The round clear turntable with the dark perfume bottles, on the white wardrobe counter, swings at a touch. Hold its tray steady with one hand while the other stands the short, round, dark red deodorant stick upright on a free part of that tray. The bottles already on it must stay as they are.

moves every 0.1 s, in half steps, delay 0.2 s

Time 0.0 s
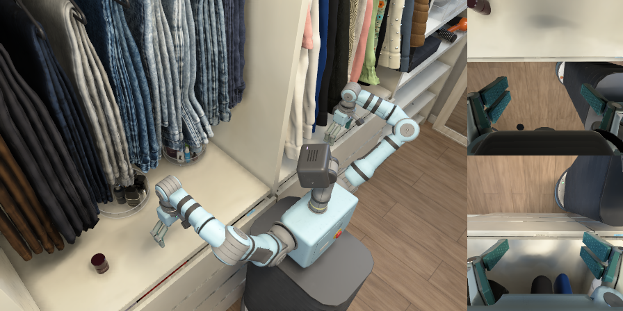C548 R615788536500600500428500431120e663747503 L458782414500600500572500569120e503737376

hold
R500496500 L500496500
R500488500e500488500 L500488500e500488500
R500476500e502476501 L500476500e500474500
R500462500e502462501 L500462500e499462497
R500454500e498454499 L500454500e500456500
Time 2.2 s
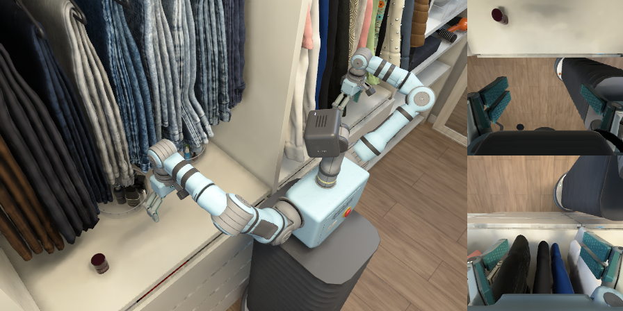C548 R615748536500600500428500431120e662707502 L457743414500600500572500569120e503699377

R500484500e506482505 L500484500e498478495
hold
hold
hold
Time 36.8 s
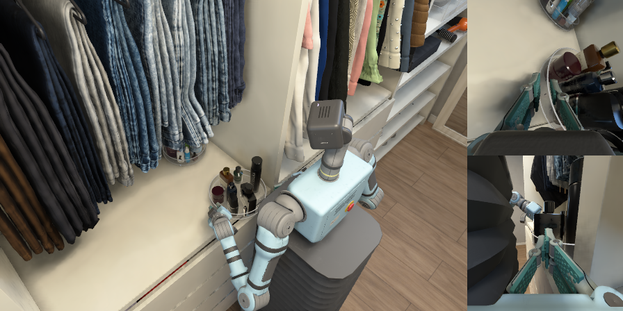C548 R554830494411488456456500590000e646818480 L486832471488558581567445549018e515814372

R514518507 L420502489501512498500
R510514507 L419502488501510498500
R505508503 L422502486501508498500
R502504501 L424502482499508497500
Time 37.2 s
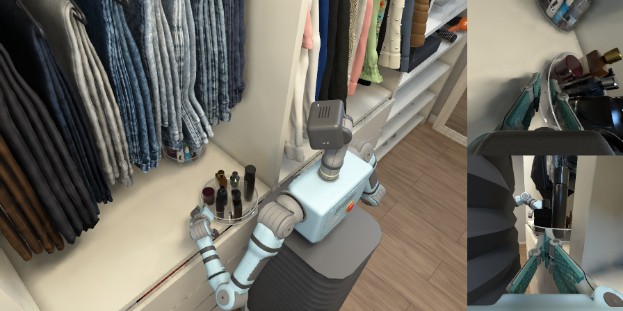C548 R558835497411488456456500590000e647817482 L471832470499558582573445540017e500806371

L426502478500508496500
L425502476502504496500
L425502471502500496500
L427502468
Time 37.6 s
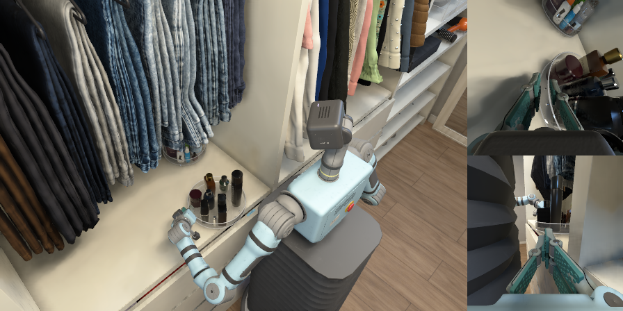C548 R559835497411488456456499590000e647817483 L457832467505558581576445534017e492802375

L430502465
L433502464499494497500
L432504462499490497500
L433504460500488496500
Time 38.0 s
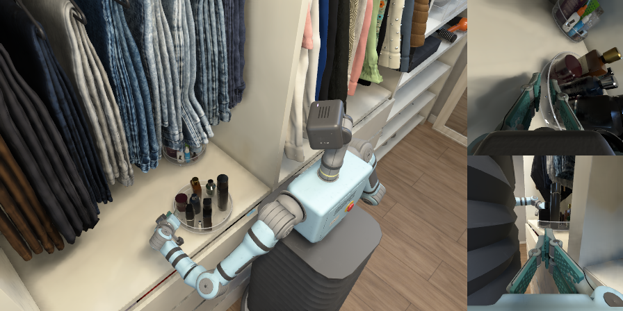C548 R559835497411488456456500590000e647817483 L445832462506557582576445534016e488799377

L432504457500484496500
L434504458500478496500
L434504458500474496500
L437504460500468496500
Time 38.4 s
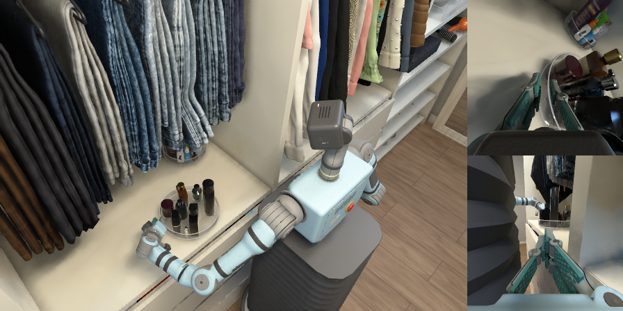C548 R559835497411488456456500590000e647817483 L430832453498558582573445540016e484795378

L441504462502464496500
L447504467502462496500
L451504473502462496500
L458506481502464496500
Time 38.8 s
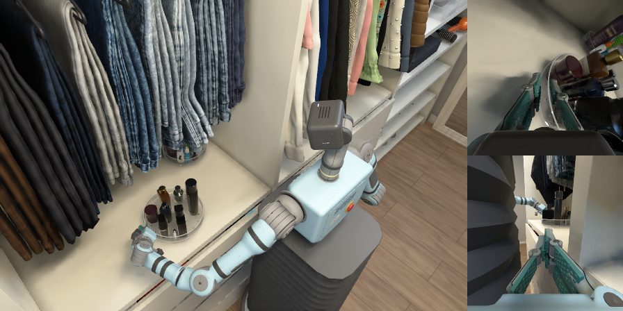C548 R559835497411488456456499590000e647817483 L419832446483558580564445554016e483793375

L464506487504464496500
L470506492504468496500
L477506497504474496500
L484504501506482496500
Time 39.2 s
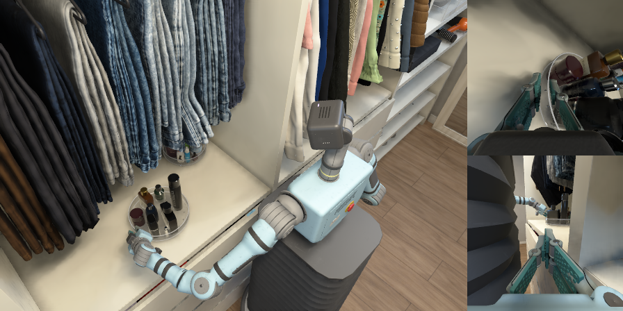C548 R559835497411488456456499590000e647817483 L410832441460559571546446571016e485792372

L489504504506488496500
hold
hold
hold
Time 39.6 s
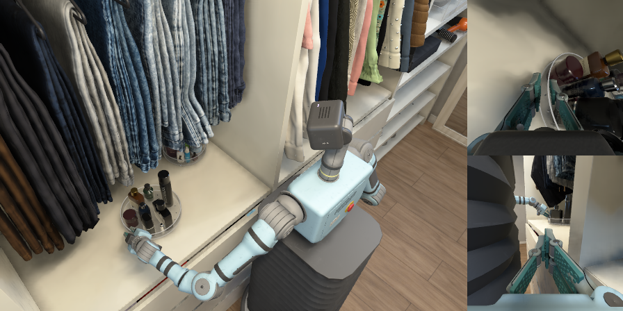C548 R559835497411488456456499590000e647817483 L407831441453559566539446575016e485793372

L498504504505496498500
hold
R496500500
hold
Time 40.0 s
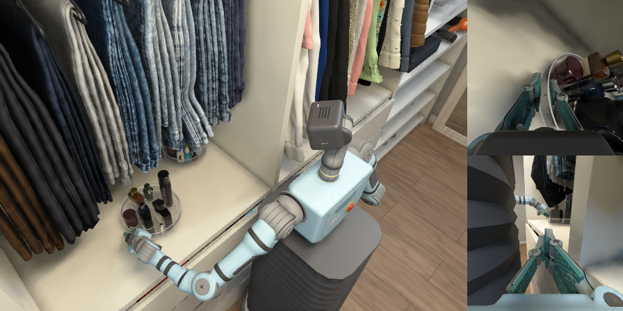C548 R559835497411488456456499590000e647817483 L407831441453559566538446575016e485793372

hold
hold
L496506504506492496500
L495506506506488496500
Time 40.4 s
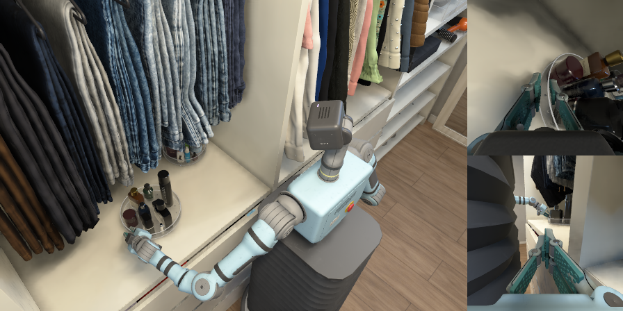C548 R558835497411488456456499590000e647818483 L407831441453559566538446575016e485793372

L493506510506482496500
L491506513506478496500
L489506517506476496500
L488506519506474496500
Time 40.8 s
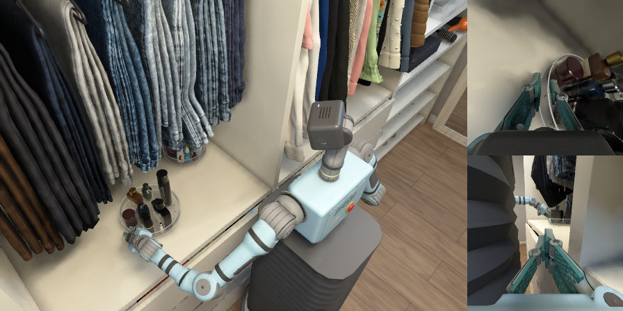C548 R559835497411488456456499590000e647817483 L407831442448559562532446578016e486795373

L487506522506470496500
L486506524506468496500
L483506530508466497500
L484508532508464497500
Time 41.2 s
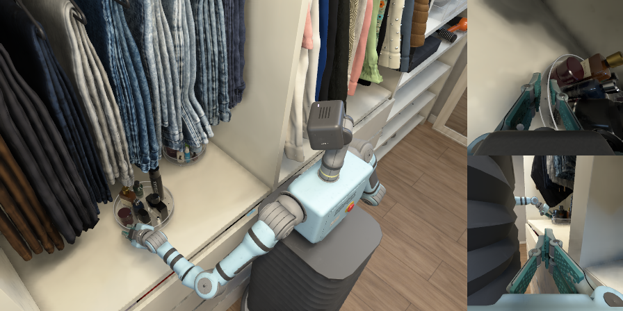C548 R559835497411488456456499590000e647818483 L405831444438559553520447582016e487799377

L483508538507462499500
L481508542507462499500
L479508550507464499500
L481508555507466499500
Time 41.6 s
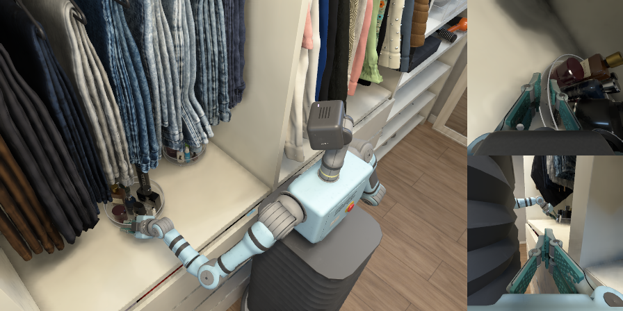C548 R559835497411488456456499590000e647817483 L402831450426558533496446584015e489808395

L483506556507470499500
L485506553509474500500
L488506541509480500500
L492506530509488500500
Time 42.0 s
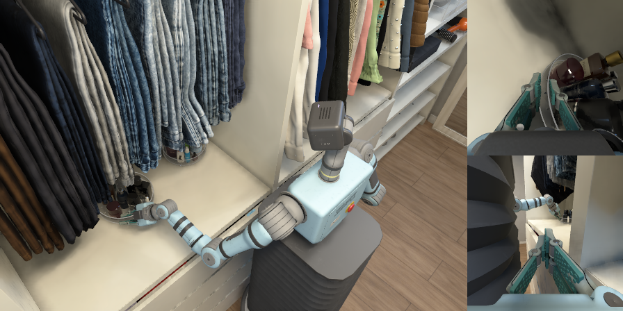C548 R559835497411488456456499590000e647817483 L399831458420558516478447582015e490809412

L494506517509494500500
hold
hold
hold
